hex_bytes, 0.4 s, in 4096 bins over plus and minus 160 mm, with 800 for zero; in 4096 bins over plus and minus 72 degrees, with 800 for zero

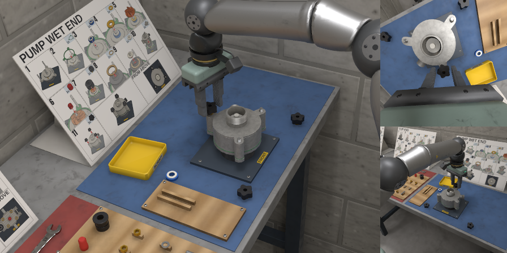R -12 734 986, 0 100 -1, -72 0 -69, 39. Camera 1714, -5 62 78, 100 8 0

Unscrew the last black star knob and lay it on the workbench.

7EB7EE80C7FD7FFA3A9B1
